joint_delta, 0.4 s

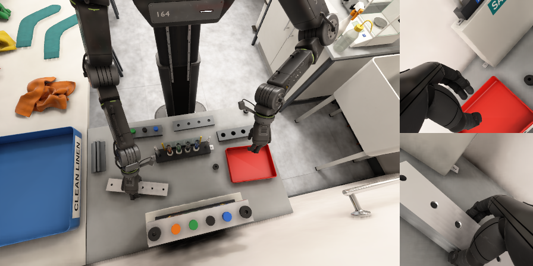R joints 6 17 -17 68 -5 -39 40, 490 -270 14, 0 0 -100, 96 -28 0, 45, tips 13 11 105, 20 69 105, 5 69 105, -8 34 54, -18 33 49. L joints 18 54 -54 118 16 -58 54, 431 195 192, 0 0 -100, -99 17 0, 28, tips 13 -19 104, 20 -59 105, 6 -60 105, -8 -34 55, -18 -32 50. Torso joints 927. Base. Camera 591 -86 829, -34 14 -93, 20 98 8

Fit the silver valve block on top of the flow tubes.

R462525509652523391487484t502526494i499485498m500486497r500500497l501500498 L498502500502498501502501t500500500i500500500m500500500r500500500l501500499 B500500500
